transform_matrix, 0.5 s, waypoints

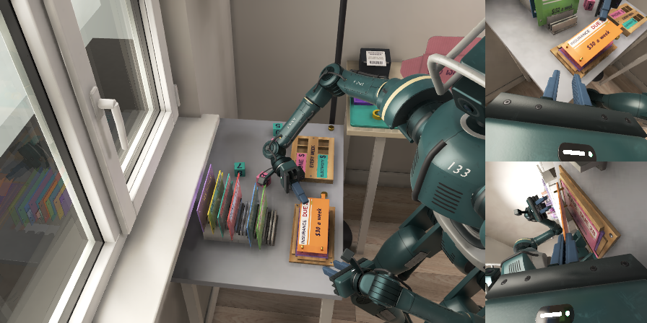R 317 -283 58, -13 97 -21, -10 -22 -97, 2. L 341 -23 70, 21 -80 -57, -97 -26 0, 25. Base. Camera 730 650 1161, -17 -72 -68, -96 28 -5
right matrix: 0.987 -0.097 -0.131 0.317 0.107 -0.225 0.968 -0.283 -0.124 -0.970 -0.212 0.058; gripper: 0.002
left matrix: 0.150 -0.965 0.214 0.341 -0.546 -0.261 -0.796 -0.023 0.824 0.002 -0.566 0.070; gripper: 0.025
base: 0.000 0.000 0.000

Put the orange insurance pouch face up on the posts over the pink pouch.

right matrix: 0.986 -0.102 -0.134 0.317 0.107 -0.239 0.965 -0.283 -0.130 -0.966 -0.225 0.054; gripper: 0.000
